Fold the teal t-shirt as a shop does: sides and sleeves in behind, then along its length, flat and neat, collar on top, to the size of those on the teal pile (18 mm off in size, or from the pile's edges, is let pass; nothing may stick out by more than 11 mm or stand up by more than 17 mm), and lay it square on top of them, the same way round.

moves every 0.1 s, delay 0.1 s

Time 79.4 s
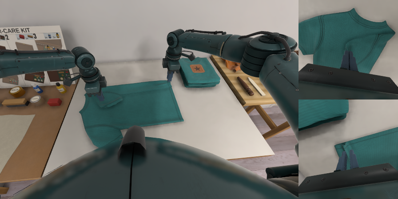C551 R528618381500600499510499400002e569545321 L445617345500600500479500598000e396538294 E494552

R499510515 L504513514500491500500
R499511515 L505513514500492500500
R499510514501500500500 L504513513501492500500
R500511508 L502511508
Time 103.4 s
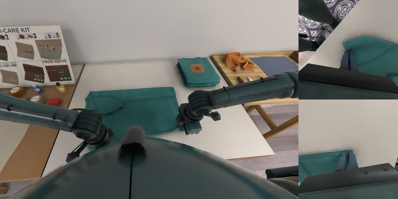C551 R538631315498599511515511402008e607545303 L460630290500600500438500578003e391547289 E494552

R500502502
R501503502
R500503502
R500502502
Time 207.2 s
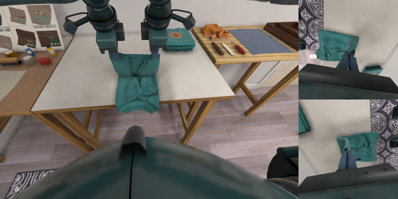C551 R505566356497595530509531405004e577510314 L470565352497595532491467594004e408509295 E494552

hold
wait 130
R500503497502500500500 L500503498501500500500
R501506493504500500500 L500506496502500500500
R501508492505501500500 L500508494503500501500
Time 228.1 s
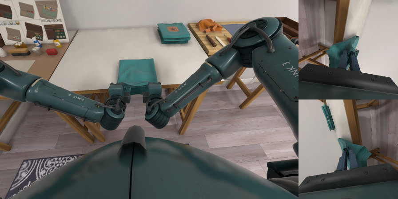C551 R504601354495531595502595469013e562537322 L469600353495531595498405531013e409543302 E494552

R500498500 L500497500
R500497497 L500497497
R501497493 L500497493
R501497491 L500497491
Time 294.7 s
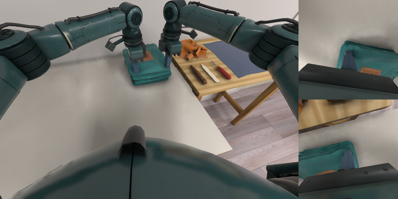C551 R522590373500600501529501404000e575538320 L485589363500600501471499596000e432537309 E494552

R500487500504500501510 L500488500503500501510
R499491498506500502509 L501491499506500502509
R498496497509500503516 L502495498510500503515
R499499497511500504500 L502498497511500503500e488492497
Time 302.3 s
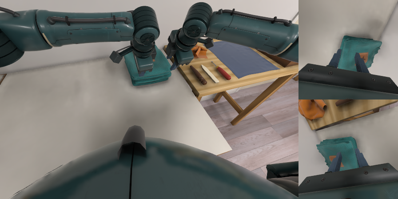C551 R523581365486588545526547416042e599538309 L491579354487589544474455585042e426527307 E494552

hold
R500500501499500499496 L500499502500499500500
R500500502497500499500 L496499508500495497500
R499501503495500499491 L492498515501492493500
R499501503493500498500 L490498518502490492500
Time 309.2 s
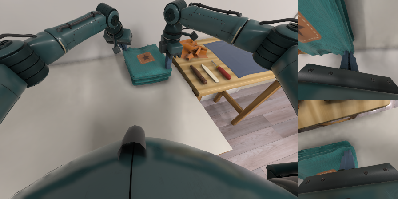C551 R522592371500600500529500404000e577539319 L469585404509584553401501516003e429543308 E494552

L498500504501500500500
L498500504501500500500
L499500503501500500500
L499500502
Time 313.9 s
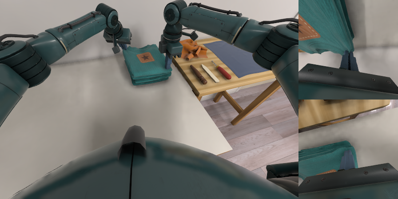C551 R522592371500600500529500404000e577539319 L468585406509583555401500516003e430543309 E494552

R501486500 L499502502
R500482500
R499483500 L499501501
R494487498 L500502501
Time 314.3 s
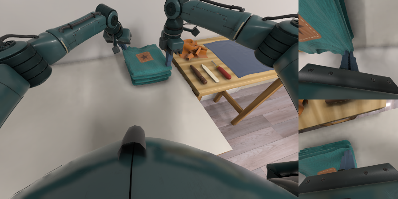C551 R522587371500600500529500404000e577537319 L467586406509583555401500515003e430543309 E494552

R489491496 L500502501
R486496494 L500501501
R485500494
R486503495
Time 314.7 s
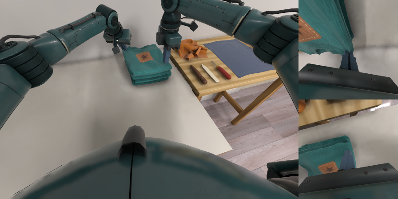C551 R517583369500600500529500404000e573535320 L467586407509583555401500516003e431543309 E494552

R487506495
R492508497
R497510499
R500513500e499503501
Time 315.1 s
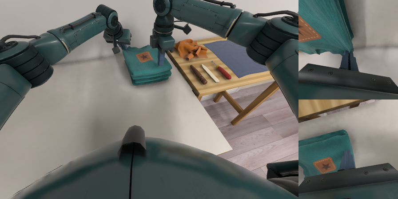C551 R512585368500600500529500404000e571537321 L467586407509583555401500516003e431543309 E494552

R500515500e501504500
R500513500e499505501 L499501500
R500511500e500506500
R500506500e499502501
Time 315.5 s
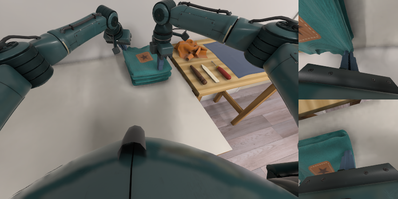C551 R512591367500600500529500404000e571539321 L467587407509583555401500516003e431543309 E494552

R500501500
R500494500
R500487500
R500482500
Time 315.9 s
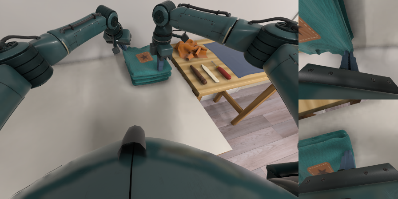C551 R512590367500600500529500404000e572537320 L467587407509583555401500516003e431544309 E494552

R499482500
R495486498499500501500
R489492496499500502500
R486496495499500502500
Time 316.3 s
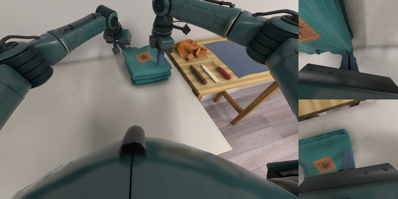C551 R511583367498600499529500404000e570535321 L467587407509583555401500516003e431544309 E494552

R486499495499500503500
R487503496499500503500
R487506496499500503500
R492509498
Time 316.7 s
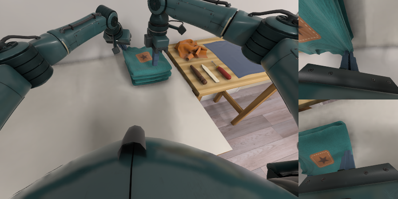C551 R505584365495600498529500404000e568536321 L467587407509583555401500516003e430543309 E494552

R497511499
R500515500
R501516500
R501515500 L500500500
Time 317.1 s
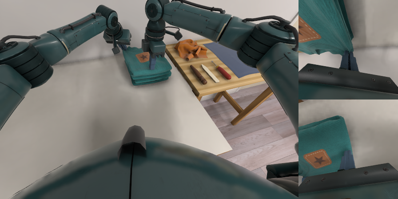C551 R503588364493600498529500404000e567539321 L467587407509583555401500516003e430543309 E494552

R500513500
R500507500
R500501500
R501494501e501492500
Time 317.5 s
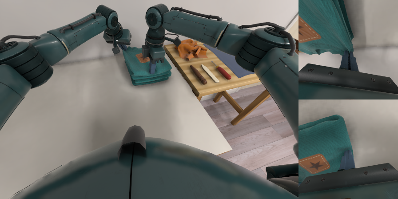C551 R503593364493600498529500404000e568541321 L467586407509583555401500516003e431544309 E494552

R500485501e500488500
R500479500
R499479499
R494485498499500503500
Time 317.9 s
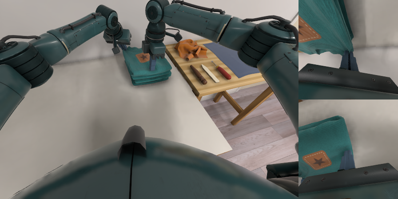C551 R503587364493600498529500404000e568538321 L467586407509583555401500516003e430543309 E494552

R488492496498500506500
R486496495498500507500
R485499495498500508500
R485503496498500508500
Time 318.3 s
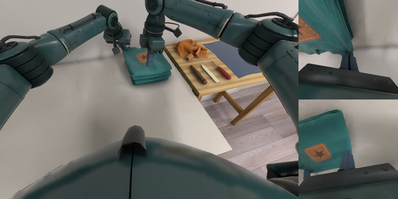C551 R499583363486599496529500404000e567537321 L467587407509583555401500516003e430544309 E494552

R487505496498500507500
R492507497498500504500
R497510499
R499512500
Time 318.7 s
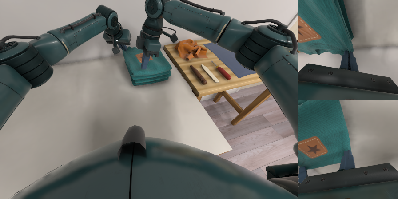C551 R494585361477597493529500404000e567541321 L467587407509583555401500516003e430544309 E494552

R500513500
R501512500
R501510500
R500506500
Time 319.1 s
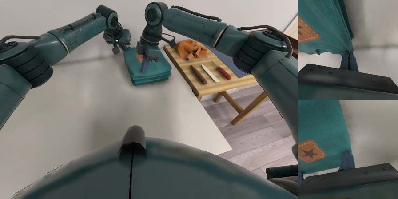C551 R494590361477597493529499404000e567543321 L467587407509583555401500516003e430544309 E494552

R500502500
R500494500
R500487500
R500483500
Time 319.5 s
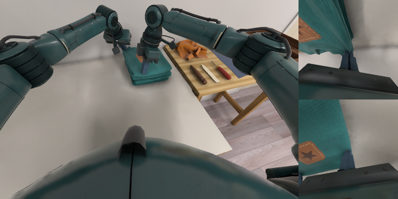C551 R494590361477597493529500404000e567543321 L467587407509583555401500516003e431544309 E494552

R499483500500500501500
R494487499499500503500e500492500
R490492497498500505500
R492496498499500504500
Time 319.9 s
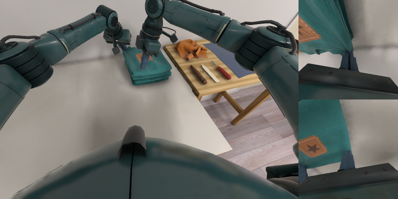C551 R492583361474596492529500404000e567539321 L467586407509583555401500516003e430543309 E494552

hold
hold
hold
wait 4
R494500498499500503500
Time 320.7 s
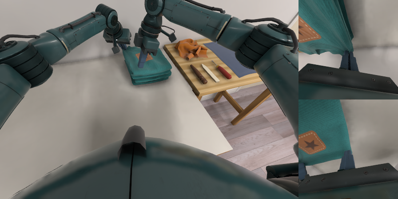C551 R491582360472596491529500404000e567539321 L467586407509583555401500516003e430543309 E494552

R489500496498500506500
R486503495498500508500
R487505496498500507500
R492507498499500504500
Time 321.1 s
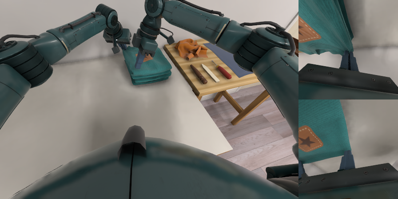C551 R486583359463592489529500404000e567543321 L467586407509583555401500516003e430543309 E494552

R497509499
R499511500
R500512500
R500511500
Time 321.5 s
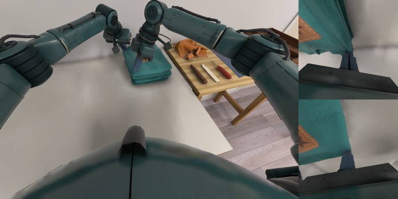C551 R485587359461592488529500404000e567546321 L467586407509583555401500516003e430543309 E494552

R500510500
R500506500
hold
hold
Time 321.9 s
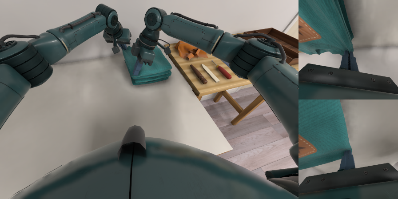C551 R485590358461592488529500404000e567547321 L467586407509583555401500516003e430543309 E494552

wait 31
L500502500
L500503500500500500513
L498502501e499497499
L495501501500500500521
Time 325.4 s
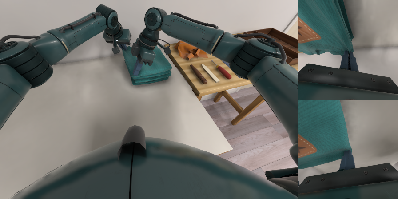C551 R485590358461592488529500404000e567547321 L467587407509583555401500516011e430543309 E494552

L494500501
L495501501500500500512
L495500501
R500499500 L496499500
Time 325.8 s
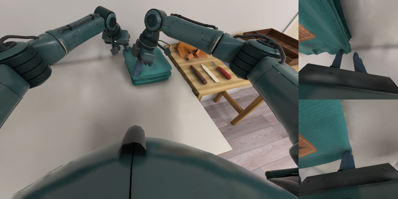C551 R485591358461592488529500404000e567547321 L465587407509583555401500515036e429543308 E494552

R501494501 L498494499
R502488501 L500489497
R502484501 L501486496
R502483500 L501486496
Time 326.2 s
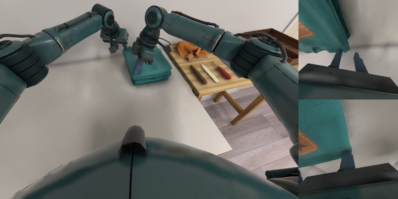C551 R485588359461592489529500404000e567545321 L464584406509583555401500516036e427542308 E494552

R502484500 L501486497
R502485501 L501487497500500500497
R505490504500500499500 L502491496499503502500
R509495507501500498500 L502496496498507504496
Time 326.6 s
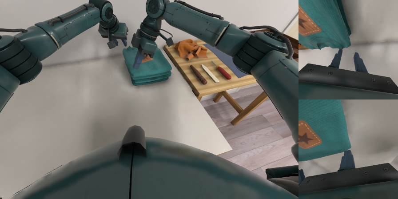C551 R486581359462592488529500404000e567542321 L465578405509583555401500516033e426539308 E494552

R512497510502500496500 L502498495498510506500
R514497512502500495500 L502498495497511507497
R514497513502500495500 L502497494497512508500
R516497514503500495500 L503497493497514509495
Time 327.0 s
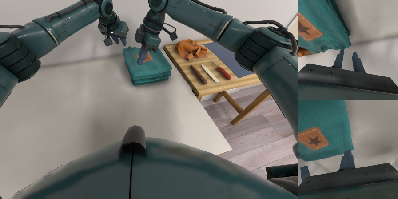C551 R492579364467594491529501404000e567540321 L466577403509586550405491531027e427538308 E494552

R517496515503500495500 L503497493496515510500
R519496515503500494500 L503496493496515510496
R519496516503500494500 L504496492496515510500
R519496517503500494500e499488499 L503497492496515510495
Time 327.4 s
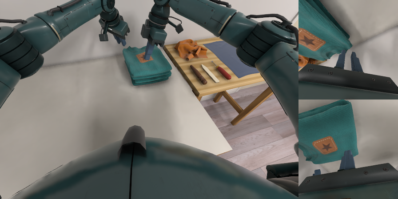C551 R499578369474596494529502404000e567538321 L467576400507589545415482549018e430536309 E494552

R519496516503500494500 L503496492496516510500
R519495517503501494500 L503496492496516510496
R519496516503501494500 L503497493496515510500
R519496516503500494500 L503497493496515510500
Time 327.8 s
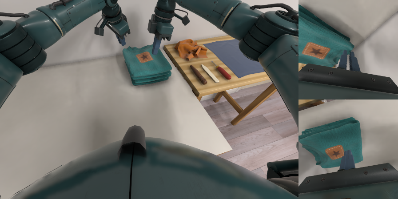C551 R508576378484599499529504404000e565533321 L468574396502593537435473571008e434533309 E494552

R518496516503500494500 L503496492496515510500
R516496514503500494500 L503496493496514509500
R515497513503500495500 L503497494496512508500
R515497512503500496500 L502498494497511508492e506493500
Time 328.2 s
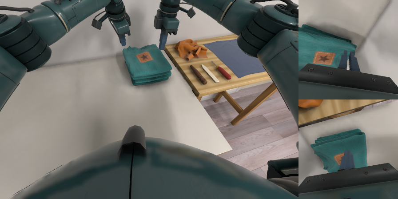C551 R516574384492600503529505405000e563530321 L470573393496595532457470585008e438531310 E494552

R513497511502500496500 L502498495498510507500
R510497508502500496500 L501498496498508505500
R505499505 L501499498498505503500
R502500502
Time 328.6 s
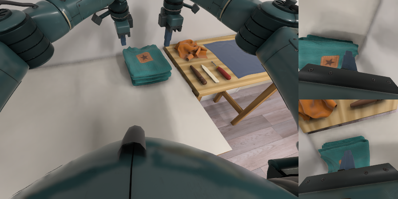C551 R521573388498600506530507405000e561529321 L470572391491595530471469591000e440530309 E494552

L500500500
hold
hold
hold
R495503508504501501500 L501503502502500500500
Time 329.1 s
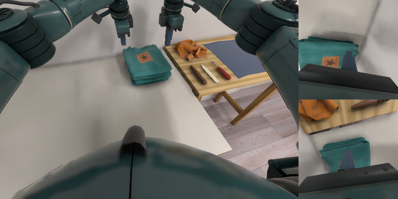C551 R521573388498600507530507405000e561529321 L470572391491595529472469591000e440530309 E494552

R490506517508501503500 L501505504503500501500
R488507520510500503500 L500507506504500501500
R489507520510500503500 L501508506504500501500
R489508520510500503500 L501509506504500501500
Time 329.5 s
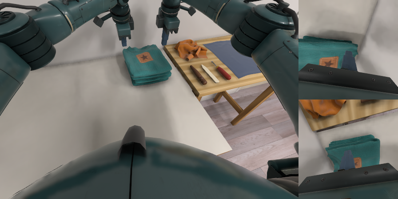C551 R517576396494598520528520406000e559531322 L471575393490593534473464589000e439531310 E494552

R489510520510500503500 L501509506503500501500
R489512520510500503500 L501511506503500501500
R488512520510500503500 L501512505504500501500
R488513520510500503500 L501513506504500501500
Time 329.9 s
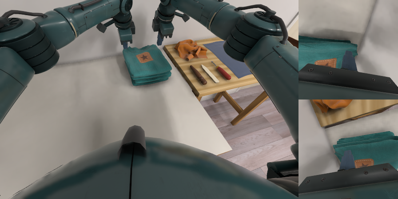C551 R512581405490594534527535411000e556535322 L471580396488591539473459587000e439534310 E494552

R489514519509500503500 L500513505503500501500
R495512512506500502500 L501513503
R498511504502500501500 L500511501501500500500
R500511500 L500511500
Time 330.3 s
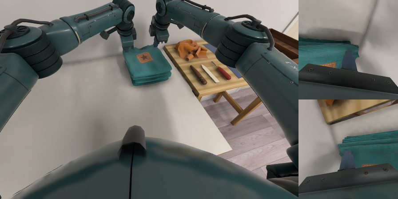C551 R509586410487590542526544414000e554539322 L471585397488590542474456586000e440537310 E494552

R500513499 L500513500
R500512500 L500512500
R500510501 L500510500
R500506500 L500506500
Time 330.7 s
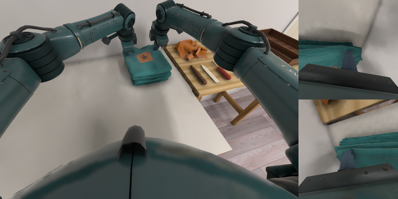C551 R509591410487590542526544414000e553541322 L471590397488590542474456586000e439540310 E494552

R500502500 L500502500
R500495500 L500496500
R500487500 L500489500
R500483500e501488501 L500484500
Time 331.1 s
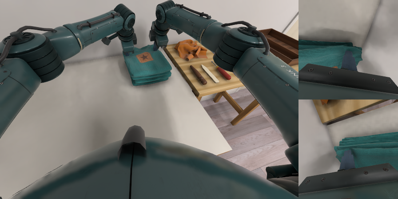C551 R509589410487590542526543414000e554540322 L471588397488590542474456586000e439539310 E494552

R501483499 L501482499
R503487494497500499500 L502486494496500499500e502489499
R505492488493500498500 L504492488493500498500e501491500
R505496485492500497500 L505496485492500498500e501494500
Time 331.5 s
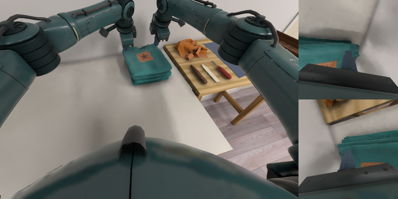C551 R510583407489592537527539412000e554536322 L472582394489592537473461588000e440534310 E494552

R506498485492500497500 L505499484492500498500e500497500
R507504484491500498500 L505503484492500498500
R506505486492500498500 L505505486492500497500
R504509491 L503509491
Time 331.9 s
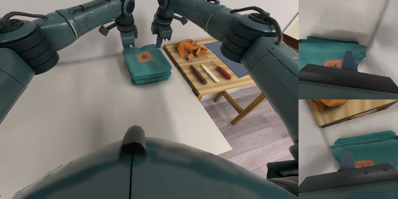C551 R513583401492596526528527408000e555535322 L475582388492596526472473592000e439534310 E494552

R501510497 L501510497
R501512500 L499512499
R499513500 L499513500
R500513500 L500513500
